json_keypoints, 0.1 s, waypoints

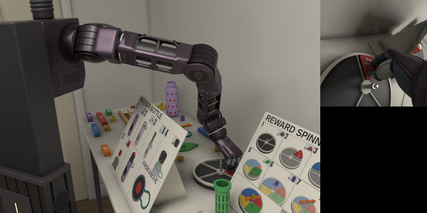R 314 -502 41, 4 4 -100, -30 -95 -5, 5, tips 13 29 105, 20 48 105, 5 45 104, -9 36 47, -18 35 43. Base. Camera -650 -772 596, 83 46 -31, 47 -88 -5
{"arm": {"points": [308.8, -506.7, 161.1, 317.3, -490.5, 41.9, 309.8, -514.0, 40.7], "thumb": [12.8, 29.3, 104.5], "index": [20.1, 48.0, 105.2], "middle": [5.1, 45.1, 103.6], "ring": [-8.6, 35.8, 47.4], "little": [-18.3, 34.8, 43.2]}, "base": [0.0, 0.0, 0.000]}

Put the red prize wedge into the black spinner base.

{"arm": {"points": [308.8, -503.8, 160.7, 316.4, -492.1, 41.1, 310.3, -511.1, 40.5], "thumb": [14.8, 41.7, 100.4], "index": [18.4, 41.0, 102.1], "middle": [5.2, 44.6, 103.6], "ring": [-8.6, 36.6, 46.6], "little": [-17.6, 33.9, 43.4]}, "base": [0.0, 0.2, 0.000]}
